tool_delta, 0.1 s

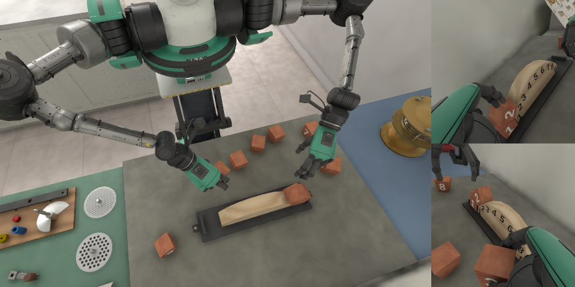R -2 638 255, 22 93 28, 73 3 -69, 44, tips 15 17 124, 24 75 125, 6 76 125, -10 43 56, -22 42 51. L 263 609 286, -26 96 -7, 20 13 97, 77, tips 15 -1 124, 23 -92 125, 6 -93 126, -10 -40 66, -22 -39 59. Base. Camera 759, -1 86 51, 100 1 0

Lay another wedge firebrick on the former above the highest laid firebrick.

R532547486495489514485t504538488i497482495m499480494r500500500l500500500 L507530502495500518500t500500500i500500500m500500500r500500500l501499499 B500500500
